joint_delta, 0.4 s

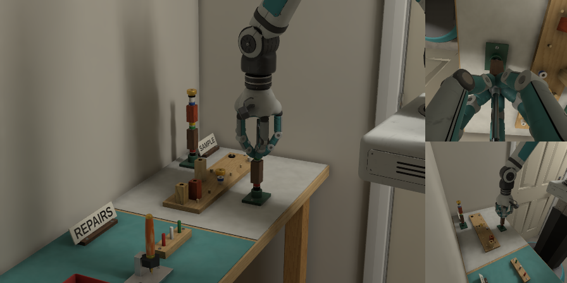R joints 8 29 119 0 32 34, 511 -61 123, 0 0 -100, 75 -66 0, 12, tips 0 -14 146, 12 -6 146, 10 9 146, -7 13 147, -15 -2 147. Torso joints 825. Camera -236 1257 683, 52 -79 -34, -84 -55 0

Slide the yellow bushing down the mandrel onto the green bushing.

R500502502502495496508t500495499i505498499m503504499r498504499l495498499
